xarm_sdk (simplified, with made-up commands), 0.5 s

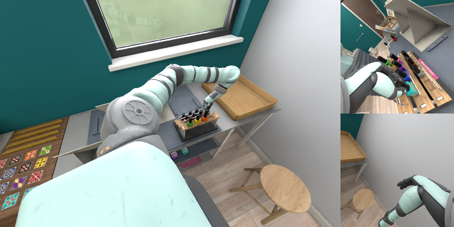R 494 -200 558, 0 0 -100, 100 0 0, 81, tips 13 -10 103, 18 89 104, 3 90 105. L 465 367 171, 9 -1 -100, 100 1 9, 12, tips 13 -26 105, 17 -51 106, 3 -49 105. Base. Head 60 48. Camera 66 69 673, 29 58 -76, 86 -50 -6
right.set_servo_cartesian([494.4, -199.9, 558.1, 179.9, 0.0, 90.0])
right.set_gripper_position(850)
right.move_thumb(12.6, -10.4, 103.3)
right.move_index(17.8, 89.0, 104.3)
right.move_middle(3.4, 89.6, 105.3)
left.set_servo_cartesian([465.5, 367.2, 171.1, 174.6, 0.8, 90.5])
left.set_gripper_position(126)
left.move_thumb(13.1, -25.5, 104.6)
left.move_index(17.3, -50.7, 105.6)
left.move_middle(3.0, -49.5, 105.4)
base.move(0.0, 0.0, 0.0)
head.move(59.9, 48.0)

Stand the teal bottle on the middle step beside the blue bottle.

right.set_servo_cartesian([494.5, -199.8, 558.1, 179.9, 0.0, 90.0])
left.set_servo_cartesian([467.9, 366.8, 161.9, 175.4, 1.0, 92.0])
left.set_gripper_position(0)
left.move_thumb(14.0, -39.7, 100.1)
left.move_index(16.2, -41.7, 102.9)
left.move_middle(3.4, -45.4, 103.7)
base.move(0.2, -0.1, 0.0)
head.move(59.8, 47.9)
